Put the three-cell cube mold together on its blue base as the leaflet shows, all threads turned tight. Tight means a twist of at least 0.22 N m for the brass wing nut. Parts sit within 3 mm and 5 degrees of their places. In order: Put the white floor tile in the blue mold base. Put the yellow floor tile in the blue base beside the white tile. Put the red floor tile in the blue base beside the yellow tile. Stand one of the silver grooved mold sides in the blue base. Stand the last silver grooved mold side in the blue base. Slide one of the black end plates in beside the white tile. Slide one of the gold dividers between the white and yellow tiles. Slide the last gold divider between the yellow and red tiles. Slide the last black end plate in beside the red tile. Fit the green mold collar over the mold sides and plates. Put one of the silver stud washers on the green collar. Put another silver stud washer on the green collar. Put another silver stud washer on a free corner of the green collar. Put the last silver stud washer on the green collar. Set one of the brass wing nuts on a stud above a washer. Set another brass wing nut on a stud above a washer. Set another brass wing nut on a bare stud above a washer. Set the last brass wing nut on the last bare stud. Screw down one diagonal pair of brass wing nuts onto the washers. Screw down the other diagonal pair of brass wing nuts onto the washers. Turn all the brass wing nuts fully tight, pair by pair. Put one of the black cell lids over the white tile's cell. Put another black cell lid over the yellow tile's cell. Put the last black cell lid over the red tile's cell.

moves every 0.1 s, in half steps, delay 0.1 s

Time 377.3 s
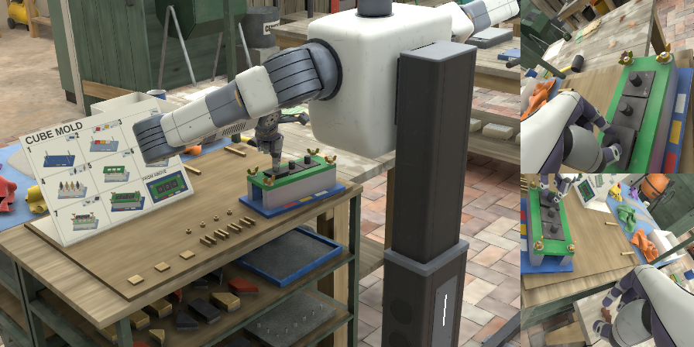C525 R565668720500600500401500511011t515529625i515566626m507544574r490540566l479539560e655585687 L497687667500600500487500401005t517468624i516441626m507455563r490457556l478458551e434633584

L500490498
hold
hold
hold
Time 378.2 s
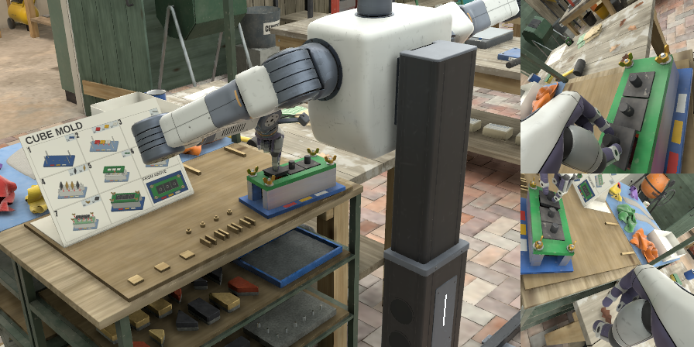C525 R565668720500600500401500511011t515529625i515566626m507544574r490540566l479539560e655585687 L497686666498600504484503401005t517468624i516441626m507455563r490457556l478458551e434633583

L500510500
L500510500
L500510500t499490497i501511496
L500510500
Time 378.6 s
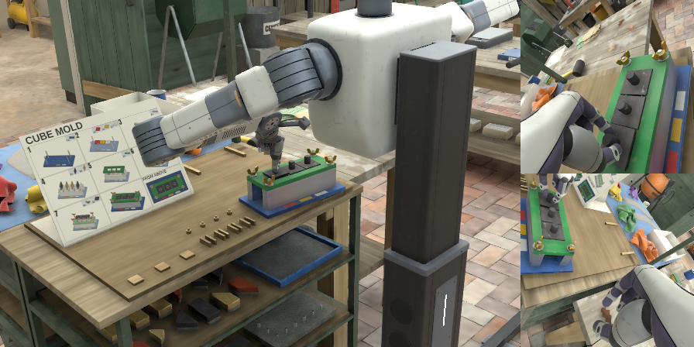C525 R565668720500600500401500511011t515529625i515566626m507544574r490540566l479539560e655585687 L497688666497600504483504401005t517468624i516441626m507455563r490457556l478458551e434634583

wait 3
Lt500495499i501505499
Lt500499500i500500501
Lt500502500i500498500
Lt500504500i499496499
Lt499510500i499487499m500500502r500501502l500501501
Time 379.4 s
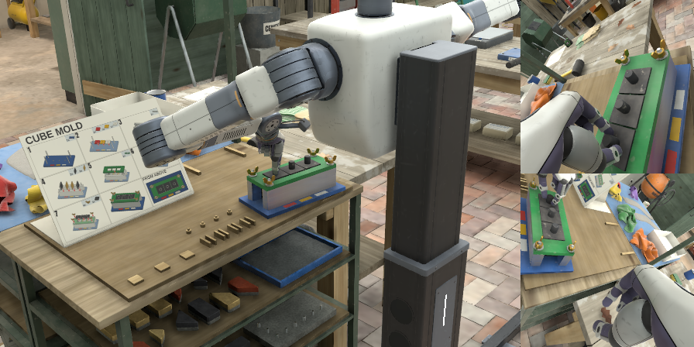C525 R565667720500600500401500511011t515529625i515566626m507544574r490540566l479539560e655585687 L497689666497600504483504401007t517470624i516440627m507455563r490457556l478458551e434634583

Lt499516500i499482499m500501507r500503503l501502505
Lt499510500i500487500m500501505r500501505l500501503
L500500500t499504500m500500506r500501503l501501505
Lm499500506l501501504
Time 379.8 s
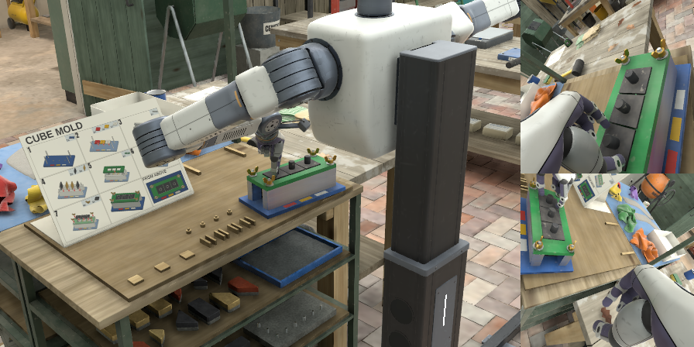C525 R565668720500600500401500511011t515529625i515566626m507544574r490540566l479539560e655585687 L497689666497600504483504401029t515484624i515424625m507456568r490459559l478460554e434634583

Lr500501505
Ll500501502
Lm500500501r500500504
L500490500l500500501
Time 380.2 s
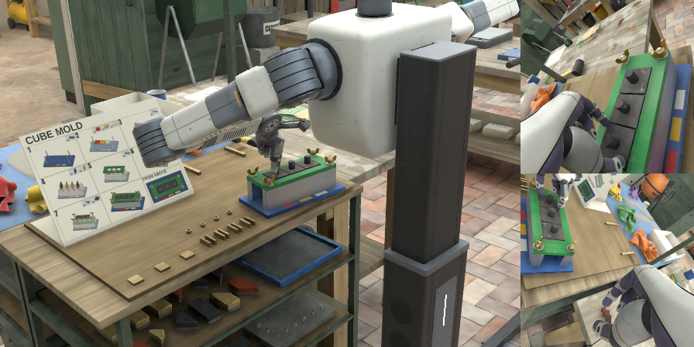C525 R565668720500600500401500511011t515529625i515566626m507544574r490540566l479539560e655585687 L497689666497600504483504401029t515483625i515423625m506456574r490460564l479461559e434634583

L500472500
L499446492
L497422475e477458493
L491410451e468448476
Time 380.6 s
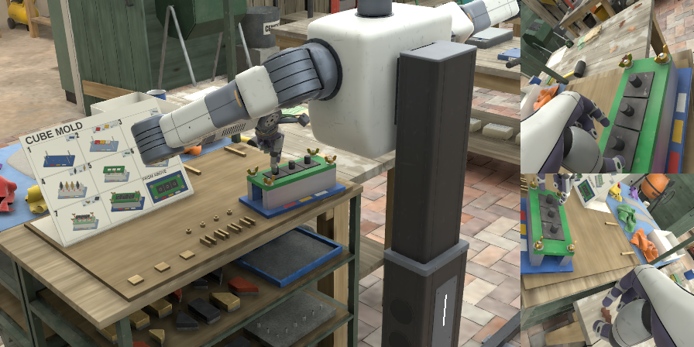C525 R565668720500600500401500511011t515529625i515566626m507544574r490540566l479539560e655585687 L497684666497600504483504401029t515483625i515423625m506457574r490460566l478461559e433632583

L486414428e465446454
L483424414
L482430409
L486446422
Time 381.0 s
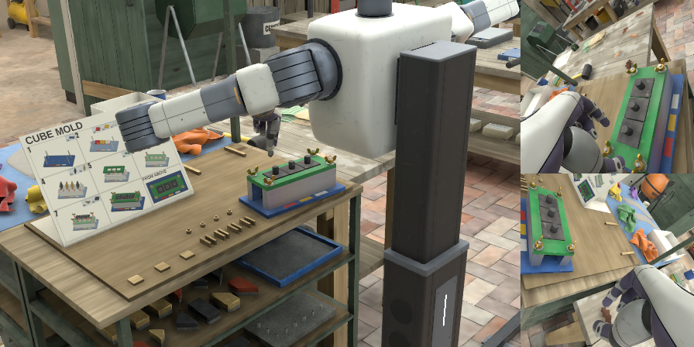C525 R565667720500600500401500511011t515529625i515566626m507544574r490540566l479539560e655585687 L495667653497600505483504401029t515483625i515423625m506457574r490460566l478461559e427622575

L490470445
L495490469
hold
hold
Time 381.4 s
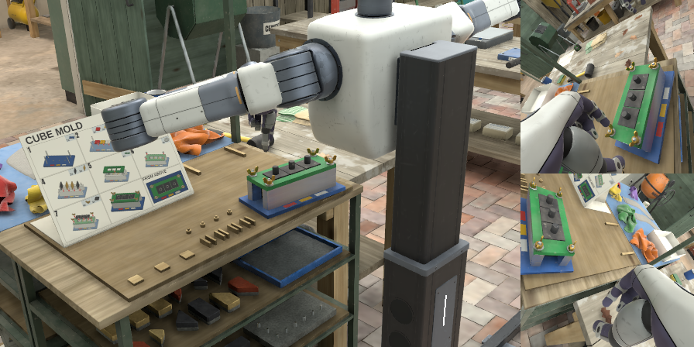C525 R565667720500600500401500511011t515529625i515566626m507544574r490540566l479539560e655585687 L493659641497600505483504401029t515483625i515423625m506457574r490460566l478461559e424617564

hold
hold
hold
hold
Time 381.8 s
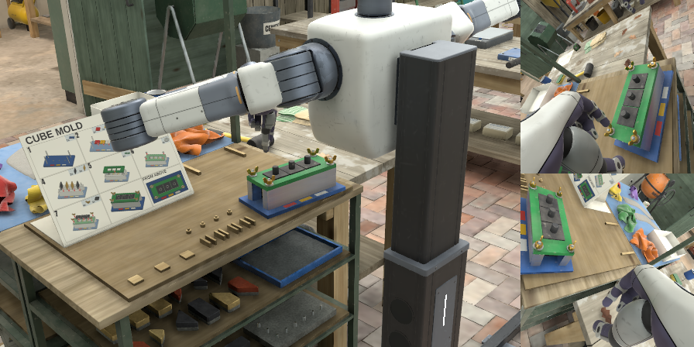C525 R565668720500600500401500511011t515529625i515566626m507544574r490540566l479539560e655585687 L493660641497600504483504401029t515483625i515423625m506457574r490460566l478461559e424617564

hold
hold
hold
hold
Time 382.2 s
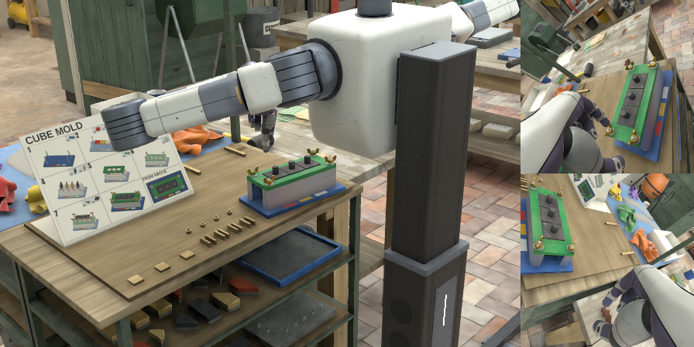C525 R565668720500600500401500511011t515529625i515566626m507544574r490540566l479539560e655585687 L493660641497600504483504401029t515483625i515423625m506457574r490460566l478461559e424617564

hold
hold
hold
hold
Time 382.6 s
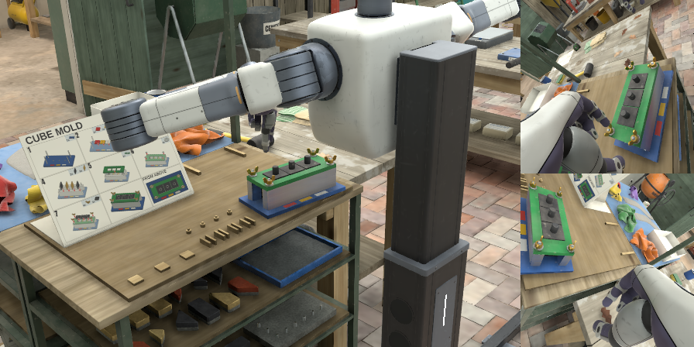C525 R565668720500600500401500511011t515529625i515566626m507544574r490540566l479539560e655585687 L493660641497600504483504401029t515483625i515423625m506457574r490460566l478461559e424617564

done
